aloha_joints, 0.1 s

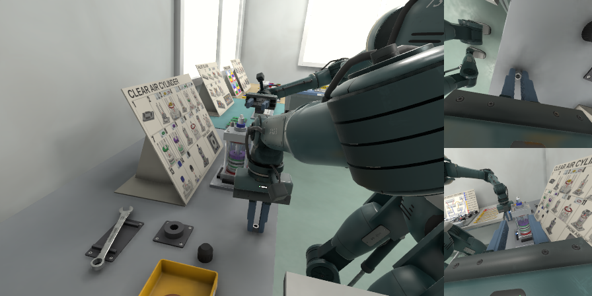R joints 29 68 -51 85 -12 71 -112, 424 -256 967, 12 99 -1, 99 -12 0, 40. L joints 71 40 -104 111 65 -72 -9, 371 148 795, 1 1 -100, 100 8 1, 12. Torso joints 416. Base. Camera 376 608 1143, 16 -92 -37, -98 -20 7
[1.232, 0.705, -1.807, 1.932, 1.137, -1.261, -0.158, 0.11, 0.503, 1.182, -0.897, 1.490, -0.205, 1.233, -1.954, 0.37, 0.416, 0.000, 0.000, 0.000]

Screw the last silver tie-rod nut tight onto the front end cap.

[1.244, 0.717, -1.779, 1.960, 1.156, -1.296, -0.062, 0.00, 0.503, 1.182, -0.896, 1.491, -0.204, 1.233, -1.954, 0.37, 0.416, 0.000, 0.000, 0.000]
